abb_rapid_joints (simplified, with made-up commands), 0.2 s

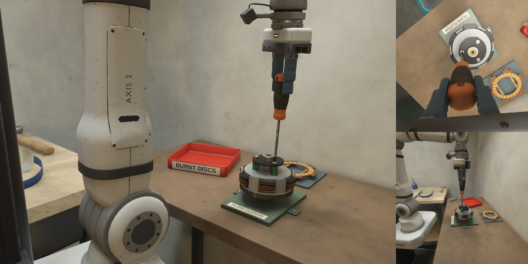R joints 0 -4 100 0 83 -160, 444 3 289, 1 0 -100, 34 94 1, 31. Torso joints 392. Camera -158 -445 384, 61 75 -26, 78 -63 2
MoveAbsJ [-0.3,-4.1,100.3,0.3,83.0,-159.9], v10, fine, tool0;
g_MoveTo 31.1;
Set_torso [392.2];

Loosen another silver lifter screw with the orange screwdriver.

MoveAbsJ [-0.5,-4.1,99.5,0.4,83.9,-166.3], v20, fine, tool0;
g_MoveTo 0.2;
